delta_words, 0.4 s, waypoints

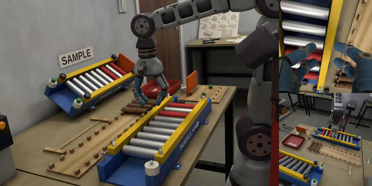R 9 314 904, 0 100 0, -96 0 28, 35, tips 18 -25 146, 18 25 146, -18 25 147, -18 -26 146. Camera 434, -3 30 95, 99 10 0

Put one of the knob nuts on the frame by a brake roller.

R right 57 up 11 away 71 tipaway 3 ccw 25 open 2t500499500i500501500m500501500r500499500
